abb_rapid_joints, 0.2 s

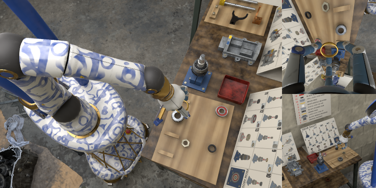R joints 6 2 40 125 0 33 -120, 407 234 185, 29 22 -93, -87 46 -16, 47, tips 0 -31 146, 27 16 146, -28 16 146. Torso joints 505. Base. Camera 511 -13 919, -32 27 -91, 83 55 -13
MoveAbsJ [5.6,2.0,39.5,124.5,-0.3,32.7,-119.8], vmax, fine, tool0;
g_MoveTo 47.4;
Set_thumb [0.0,-30.7,146.4];
Set_index [27.4,16.0,146.5];
Set_middle [-28.3,16.1,146.3];
Set_torso [504.8];
Set_base [0.0,0.0,0.0];

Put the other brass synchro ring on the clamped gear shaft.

MoveAbsJ [-0.1,4.7,41.8,116.8,-7.2,39.2,-104.7], vmax, fine, tool0;
g_MoveTo 32.6;
Set_thumb [0.0,-19.9,143.0];
Set_index [13.6,7.8,141.4];
Set_middle [-15.4,8.5,141.7];
Set_base [0.1,0.2,0.0];
